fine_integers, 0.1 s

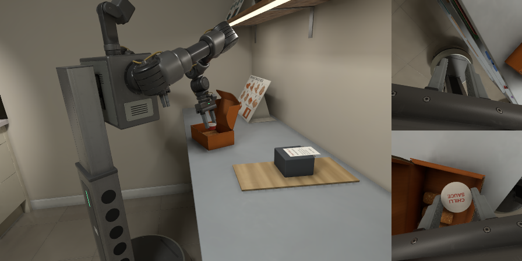R 437 -144 120, 4 -26 -97, -99 -16 0, 50. L 457 301 162, 6 -21 -97, 9 -97 22, 32. Base. Camera -358 -1041 490, 58 75 -31, 77 -63 -8
43748,-14431,12011,22487,-19238,3018,4966,45744,30057,16205,29182,1435,728,3221,0,0,0

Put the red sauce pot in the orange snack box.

44760,-14727,7799,22490,-19226,3015,4849,45793,30058,16172,29184,1437,719,3221,-4,0,3
